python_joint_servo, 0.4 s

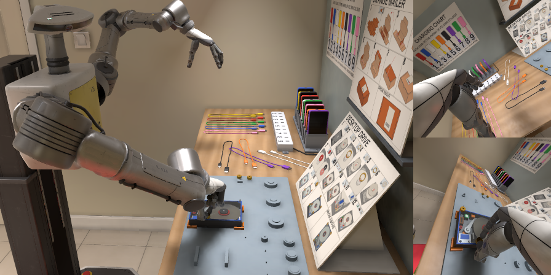R joints 90 80 -118 113 -50 17 131, 514 -216 51, 1 3 -100, 48 88 4, 1, tips 18 38 123, 19 63 124, 7 49 68, -11 46 60. L joints 61 119 -36 137 100 -65 47, 451 419 335, 0 0 -100, -100 0 0, 104, tips 9 10 133, 25 -112 135, 6 -113 135, -11 -113 131. Torso joints 643. Base. Camera 605 -1133 662, -9 92 -38, 100 9 -2
right.servo_j([1.579, 1.398, -2.053, 1.968, -0.872, 0.303, 2.290])
right.gripper.move(0.001)
right.move_thumb(0.018, 0.038, 0.123)
right.move_index(0.019, 0.063, 0.124)
right.move_middle(0.007, 0.049, 0.068)
right.move_ring(-0.011, 0.046, 0.060)
left.servo_j([1.064, 2.085, -0.628, 2.387, 1.742, -1.129, 0.824])
left.gripper.move(0.104)
left.move_thumb(0.009, 0.010, 0.133)
left.move_index(0.025, -0.112, 0.135)
left.move_middle(0.006, -0.113, 0.135)
left.move_ring(-0.011, -0.113, 0.131)
torso.move(0.643)
base.move(0.000, 0.000, 0.000)

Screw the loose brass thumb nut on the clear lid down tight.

right.servo_j([1.369, 1.271, -1.744, 1.707, -0.664, 0.922, 1.518])
right.gripper.move(0.005)
right.move_thumb(0.018, 0.035, 0.123)
right.move_index(0.019, 0.065, 0.123)
right.move_middle(0.007, 0.049, 0.069)
right.move_ring(-0.011, 0.045, 0.061)
left.servo_j([1.063, 2.084, -0.629, 2.386, 1.741, -1.128, 0.823])
base.move(0.000, 0.000, 0.001)
